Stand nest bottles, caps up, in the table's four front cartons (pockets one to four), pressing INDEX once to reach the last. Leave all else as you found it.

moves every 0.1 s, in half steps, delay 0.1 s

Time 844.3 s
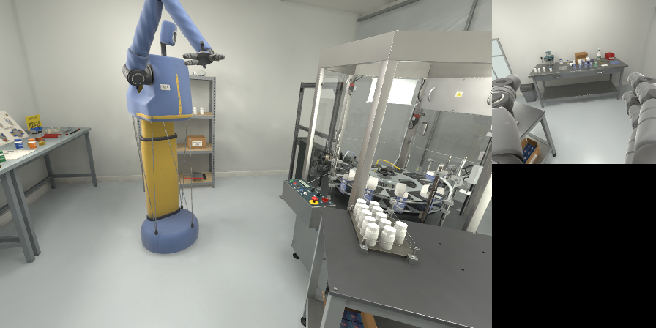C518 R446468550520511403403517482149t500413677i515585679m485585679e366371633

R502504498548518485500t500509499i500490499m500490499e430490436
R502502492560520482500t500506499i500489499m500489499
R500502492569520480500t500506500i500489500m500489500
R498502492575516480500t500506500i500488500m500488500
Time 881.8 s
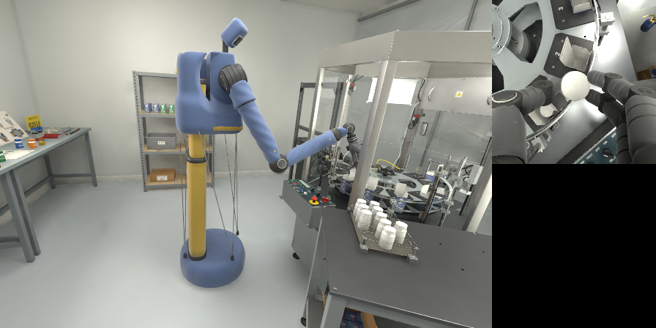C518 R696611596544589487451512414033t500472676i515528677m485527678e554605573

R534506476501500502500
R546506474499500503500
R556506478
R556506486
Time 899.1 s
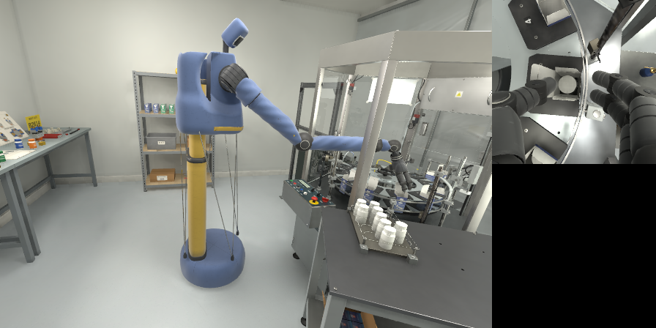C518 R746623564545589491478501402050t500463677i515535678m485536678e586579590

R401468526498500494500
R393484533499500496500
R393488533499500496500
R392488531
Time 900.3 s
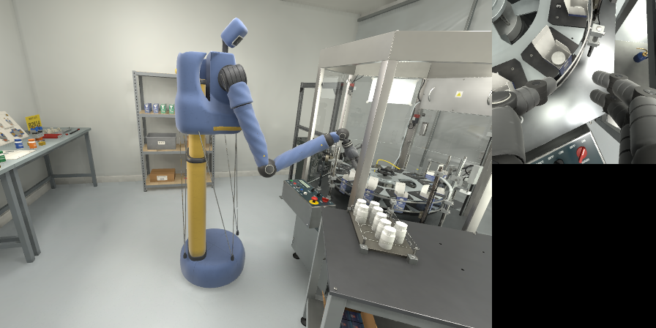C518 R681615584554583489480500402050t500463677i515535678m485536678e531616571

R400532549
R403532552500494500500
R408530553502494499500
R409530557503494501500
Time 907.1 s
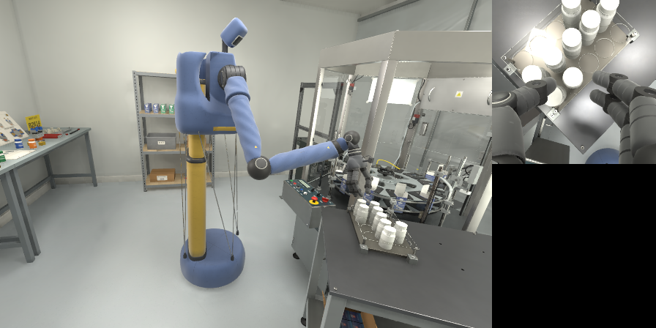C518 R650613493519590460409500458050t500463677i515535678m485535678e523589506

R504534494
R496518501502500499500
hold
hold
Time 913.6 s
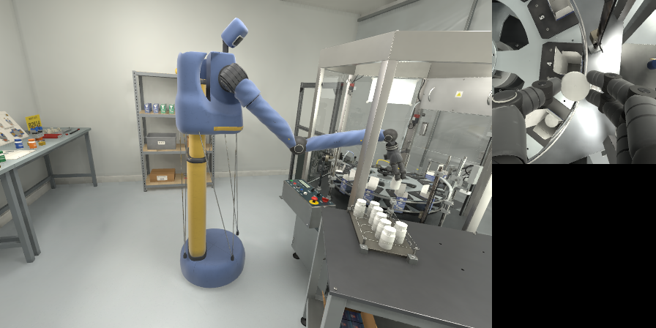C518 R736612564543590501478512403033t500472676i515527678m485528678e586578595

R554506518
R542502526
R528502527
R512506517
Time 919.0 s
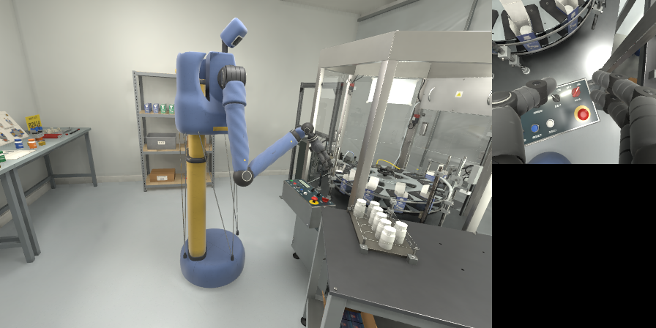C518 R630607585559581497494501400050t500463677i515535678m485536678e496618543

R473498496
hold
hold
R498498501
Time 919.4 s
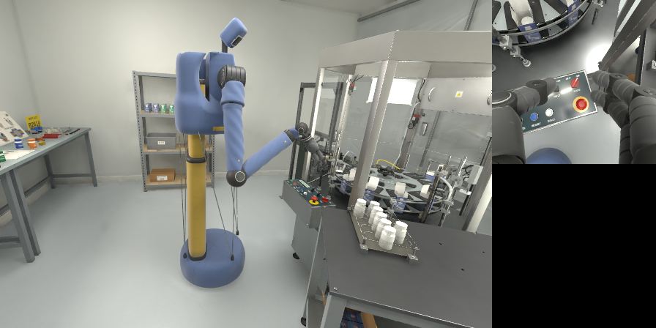C518 R626607584559581497495500400050t500463677i515535678m485536678e493618541

hold
hold
hold
hold
R497496503
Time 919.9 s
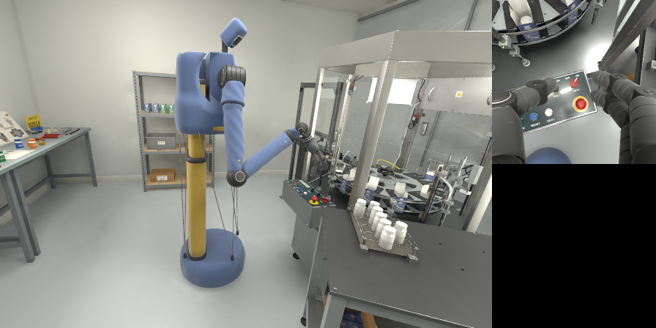C518 R626607584559581497495500400050t500463677i515535678m485536678e493618541

R497496505
hold
hold
hold
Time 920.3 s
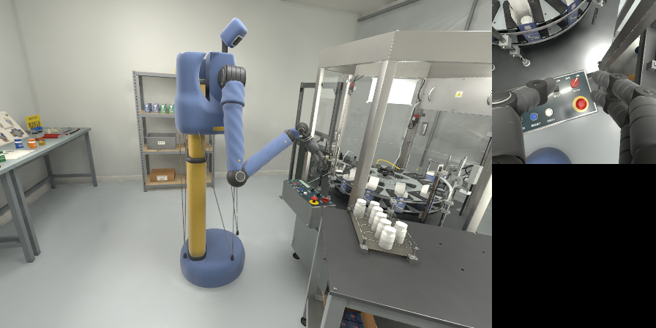C518 R626607584559581497495500400050t500463677i515535678m485536678e493618541

hold
hold
hold
hold
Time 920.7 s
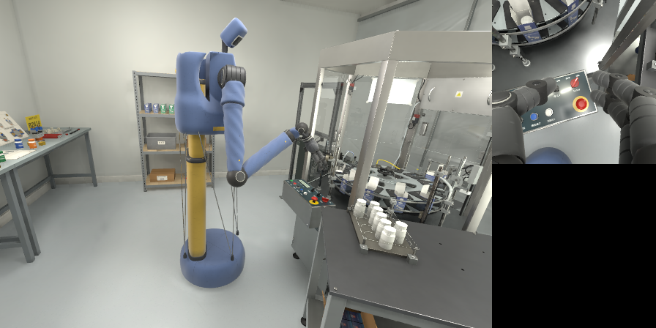C518 R626607584559581497495500400050t500463677i515535678m485536678e493618541

hold
hold
hold
hold
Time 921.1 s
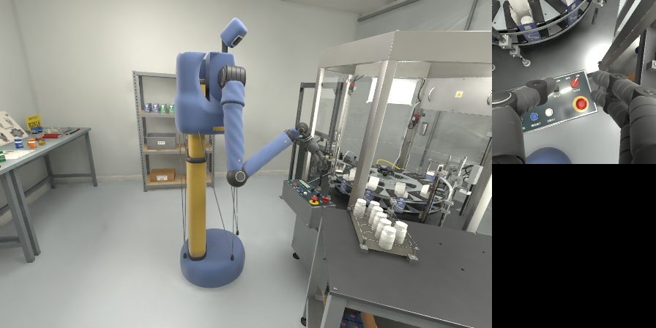C518 R626607584559581497495500400050t500463677i515535678m485536678e493618541

done
